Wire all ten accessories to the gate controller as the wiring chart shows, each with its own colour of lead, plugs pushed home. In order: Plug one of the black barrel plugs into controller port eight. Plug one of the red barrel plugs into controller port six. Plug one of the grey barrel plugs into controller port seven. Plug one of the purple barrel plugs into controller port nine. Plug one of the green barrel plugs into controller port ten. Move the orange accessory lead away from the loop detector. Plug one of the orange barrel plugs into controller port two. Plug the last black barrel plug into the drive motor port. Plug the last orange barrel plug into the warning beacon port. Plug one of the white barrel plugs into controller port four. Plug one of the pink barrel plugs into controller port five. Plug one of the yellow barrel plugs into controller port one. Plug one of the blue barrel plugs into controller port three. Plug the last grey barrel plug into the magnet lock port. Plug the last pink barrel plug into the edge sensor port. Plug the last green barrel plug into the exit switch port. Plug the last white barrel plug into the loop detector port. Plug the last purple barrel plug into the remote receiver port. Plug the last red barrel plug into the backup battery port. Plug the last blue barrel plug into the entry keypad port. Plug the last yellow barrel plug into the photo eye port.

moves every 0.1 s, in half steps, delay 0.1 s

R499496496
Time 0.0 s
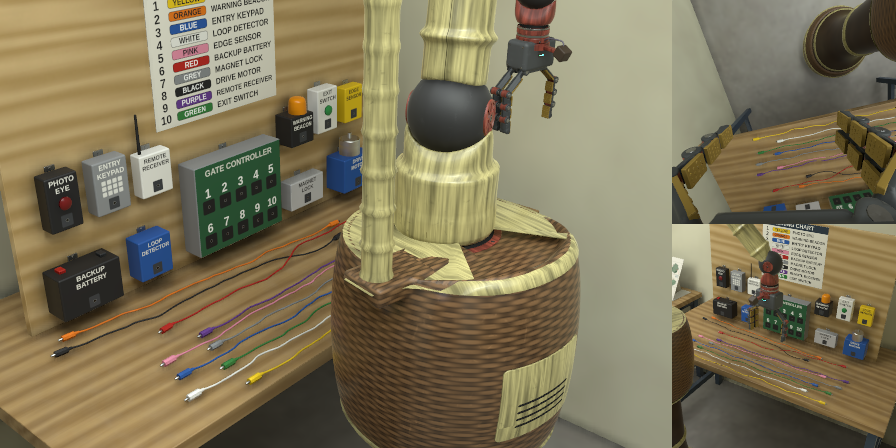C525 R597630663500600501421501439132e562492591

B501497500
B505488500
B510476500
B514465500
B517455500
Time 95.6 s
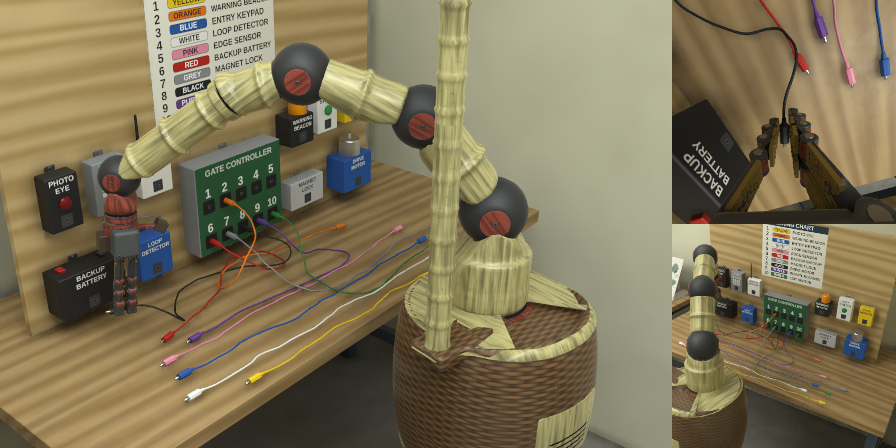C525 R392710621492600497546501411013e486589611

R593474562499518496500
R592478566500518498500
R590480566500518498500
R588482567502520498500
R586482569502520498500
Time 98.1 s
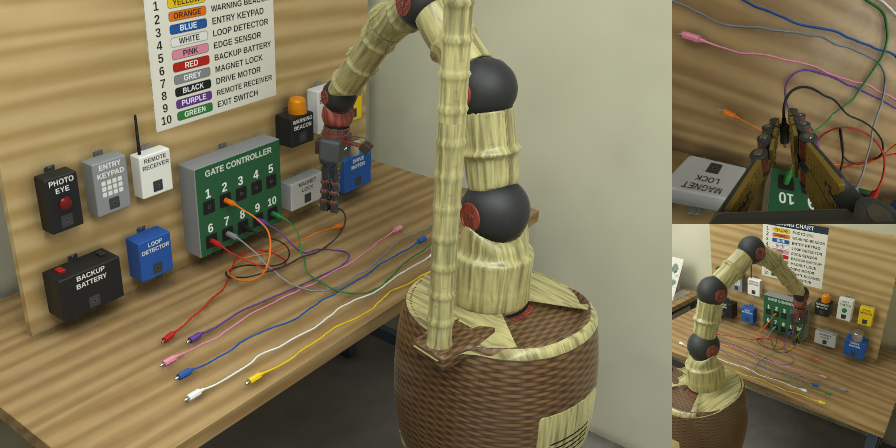C525 R498702727493600503463500407012e542566653

R558506596502518500500
R558510596502518500500
R554512596502518500500
R550512597502518500500
R548512597502518498500
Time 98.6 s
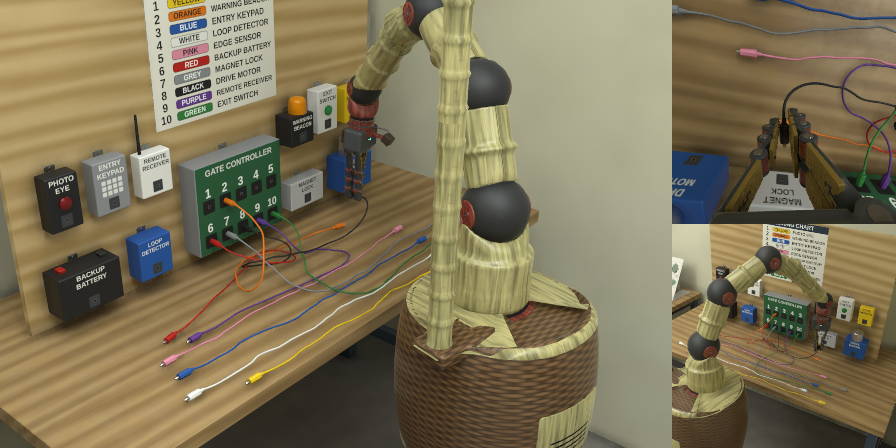C525 R514705754493600503448499415012e547574669

R545514600502518500500
R541518601502516500500
R535520600504512499500
R523522591
R511522581504504499500
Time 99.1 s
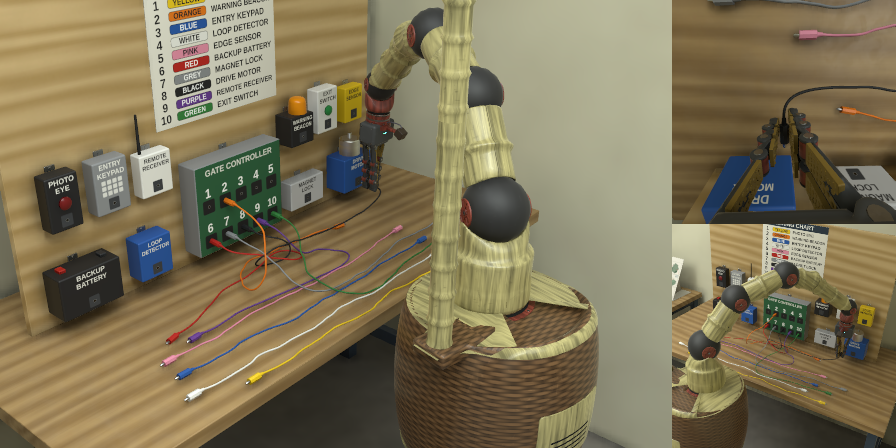C525 R525711781494600504436500423012e551589687

R496520563
R489514544
R491506522
hold
hold
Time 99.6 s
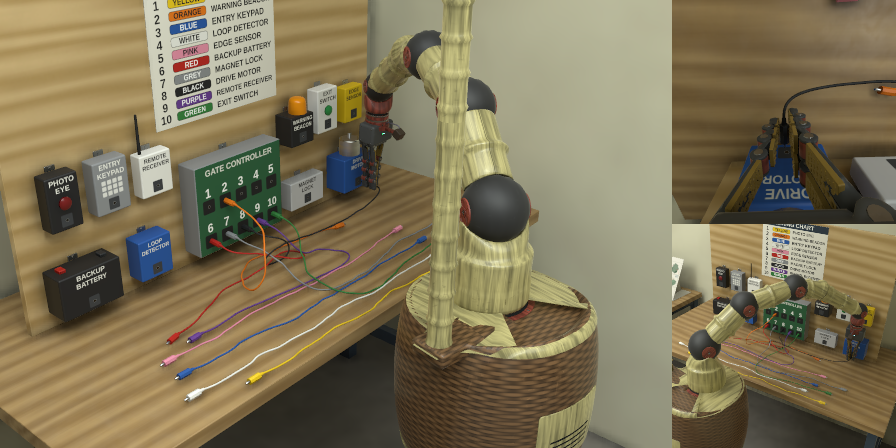C525 R525716794495600505435501424012e551603697

R499496496
hold
hold
R497496496
R495496497
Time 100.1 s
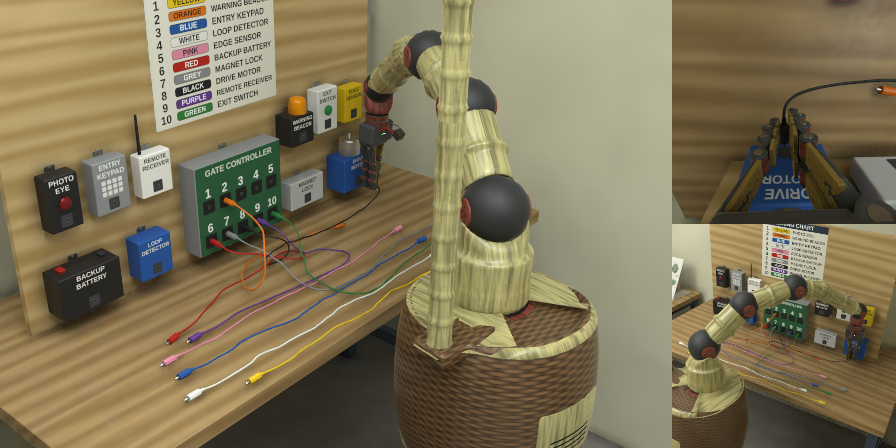C525 R525716794495600506435501424012e551603697

R497496496
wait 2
R498496498
R494496501
R492496503
R492496503
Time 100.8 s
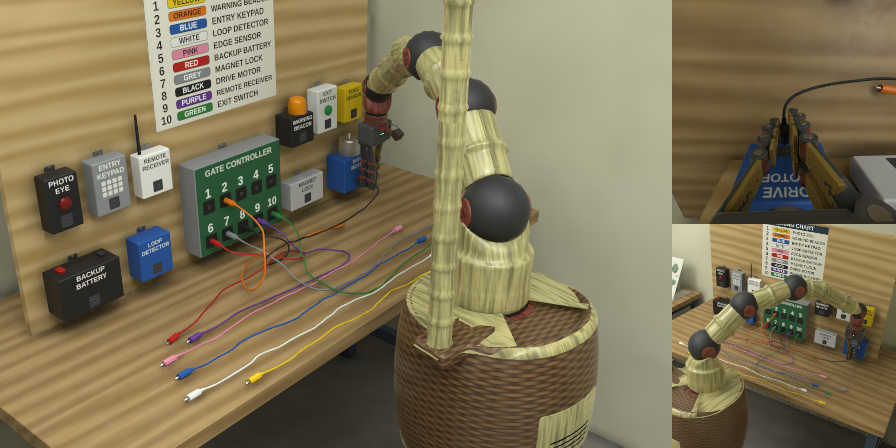C525 R524716794495600506435501424012e550603697

R492496503
R492494503
R491492506
R491492506
R489490508
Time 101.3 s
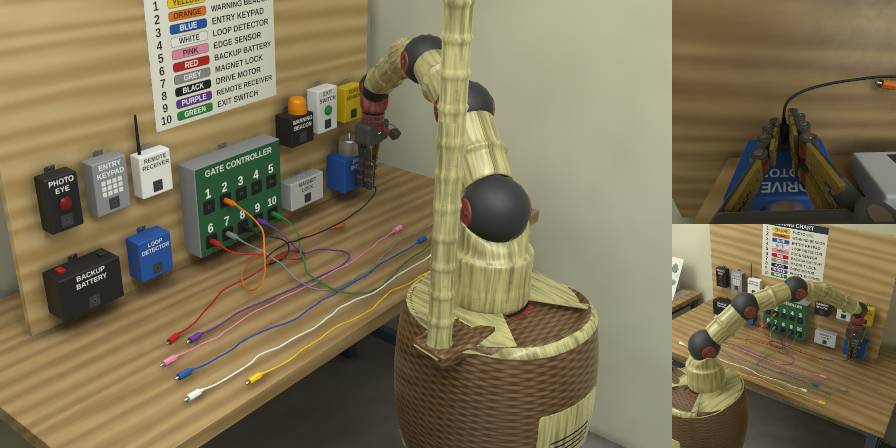C525 R522716796495600505436500424012e549606698

R487490508
R487490510
R486490512
R486490510
hold
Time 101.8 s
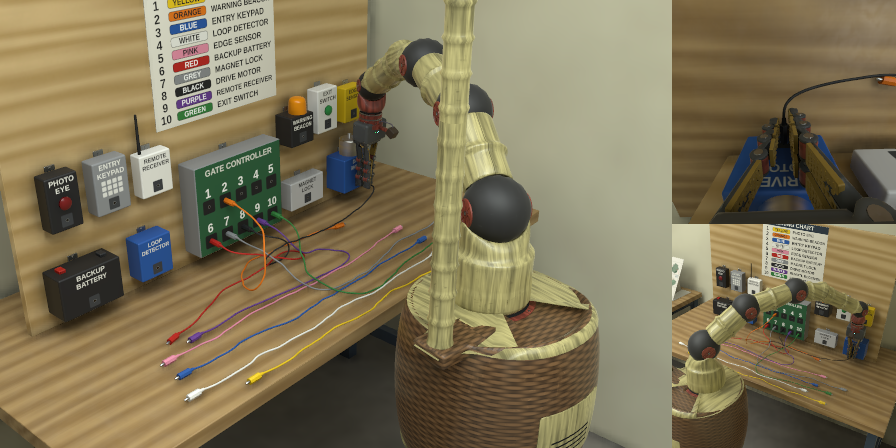C525 R521716797496600504436500423012e548608699

R493492505
R496494503
R500494500
R502494498
R503494495
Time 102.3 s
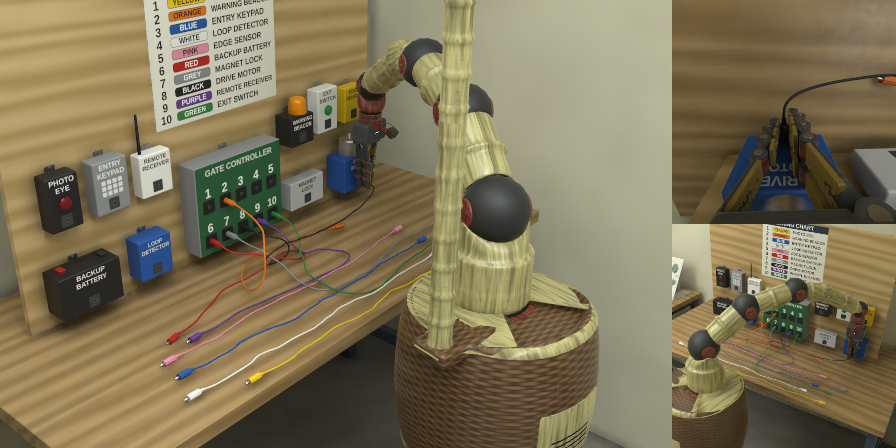C525 R521716797495600505436501423012e548607699

hold
hold
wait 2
R503494495
hold
hold
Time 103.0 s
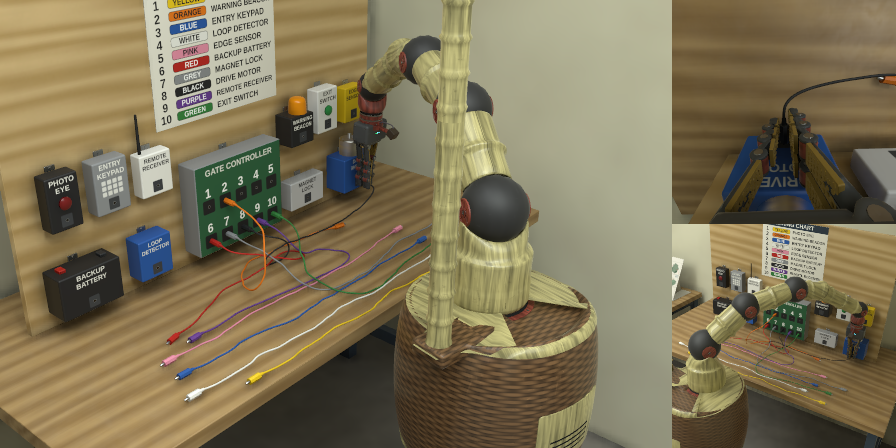C525 R521716797494600506436501424012e549606698

R501496496
hold
hold
hold
R501496496500500500511
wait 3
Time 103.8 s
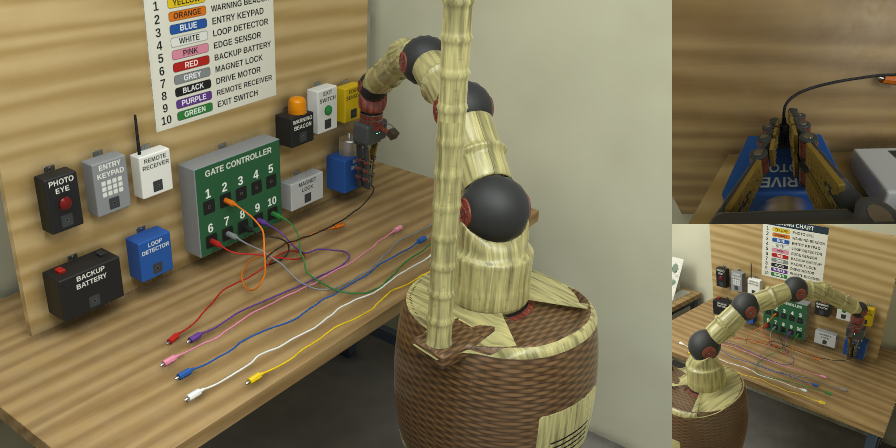C525 R521716797494600506436501424014e549606698

hold
hold
R503492493500504500500
R514478484500510500500
R522468476500520500500
